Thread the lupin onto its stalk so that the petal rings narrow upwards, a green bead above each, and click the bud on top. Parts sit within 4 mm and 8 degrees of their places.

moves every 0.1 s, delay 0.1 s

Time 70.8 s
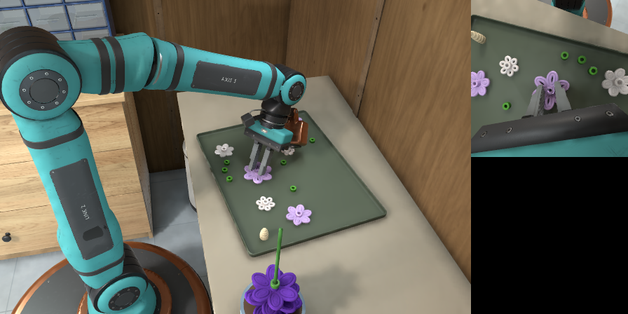C542 R513691445473591467424501565021

hold
R500499500501500500497
R500499500500500500496
hold
R499499499500500500497
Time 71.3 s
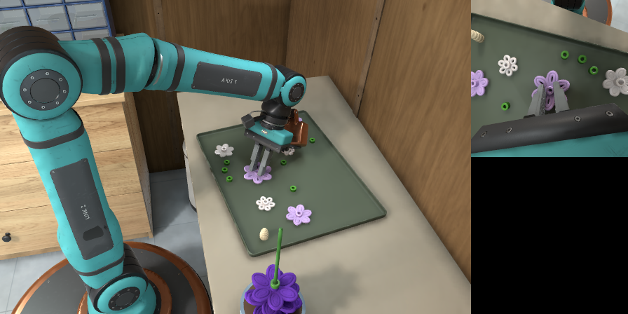C542 R513692446473591467424501565017

hold
R499499499
hold
hold
R500488500
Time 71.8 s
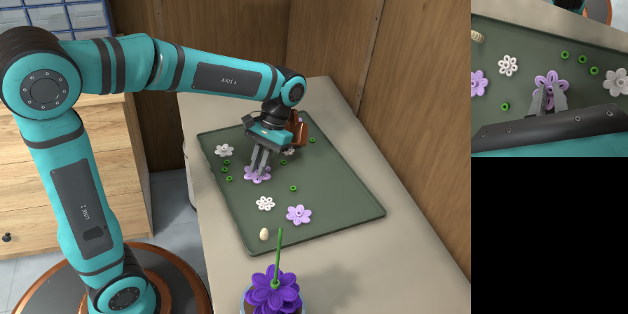C542 R513692445473591467424501565015

R500476498
R500460489
R499451478
R500448463
R501450453
